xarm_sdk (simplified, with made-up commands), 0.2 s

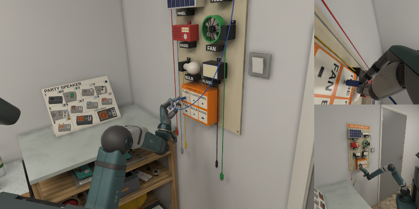R 695 -124 1052, 43 -67 60, 49 74 47, 0, tips 13 38 124, 16 55 126, 6 45 63. Base. Camera -365 -377 1454, 88 30 -36, 30 -95 -7
arm.set_servo_cartesian([694.5, -124.4, 1052.3, 37.6, 40.2, -7.1])
arm.set_gripper_position(0)
arm.move_thumb(13.2, 38.3, 124.4)
arm.move_index(16.1, 54.9, 125.7)
arm.move_middle(6.4, 45.1, 63.1)
base.move(0.0, 0.0, 0.0)

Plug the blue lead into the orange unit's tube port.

arm.set_servo_cartesian([697.2, -127.1, 1049.4, 37.7, 40.3, -7.2])
arm.set_gripper_position(4)
arm.move_thumb(15.7, 48.3, 121.3)
arm.move_index(18.1, 44.4, 122.2)
arm.move_middle(6.4, 45.1, 63.0)
base.move(-0.1, 0.0, 0.0)
